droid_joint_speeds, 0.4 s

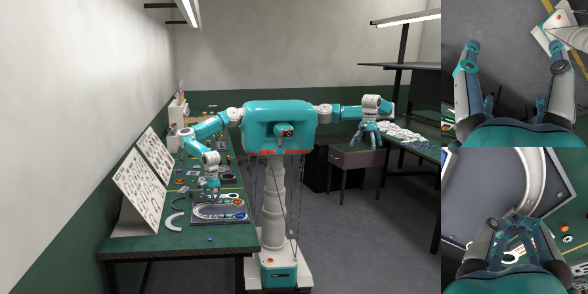R joints 44 67 -48 93 -103 84 31, 463 -411 837, 0 0 -100, -100 -1 0, 9, tips 0 -10 124, 9 0 123, 0 13 123, -9 0 123. L joints 65 81 -39 114 -78 107 -40, 393 360 1072, 0 0 -100, 0 -100 0, 126, tips 0 73 123, 73 0 123, 0 -73 123, -73 0 123. Torso joints 436. Base. Camera 1786 -412 1516, -95 3 -30, 4 100 -2

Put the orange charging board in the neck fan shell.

[0.01, -0.01, 0.00, -0.02, -0.01, 0.00, 0.00, 1.00, 0.000, 0.000, 0.000, -0.003, 0.003, 0.000, 0.000, 0.000, 0.000, -0.001, 0.003, 0.002, 0.00, 0.00, 0.00, 0.00, 0.00, 0.00, 0.00, 0.00, 0.000, 0.000, 0.000, 0.000, 0.000, 0.000, 0.000, 0.000, 0.000, 0.000, 0.000, 0.000, 0.000, 0.000, 0.000, 0.000]
